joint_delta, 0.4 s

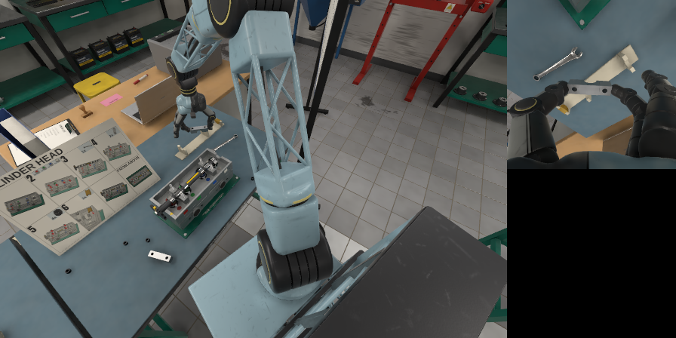R joints 22 33 19 99 -13 49 -61, 733 -94 128, 2 1 -100, 44 90 1, 72, tips 0 -52 176, 30 95 176, 0 44 176, -30 98 176. Torso joints 476. Base. Camera -1 157 780, 48 -37 -79, -61 -79 0

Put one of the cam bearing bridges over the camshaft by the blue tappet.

R479403476609553485652485t500513499i500500500m500483496r500500500
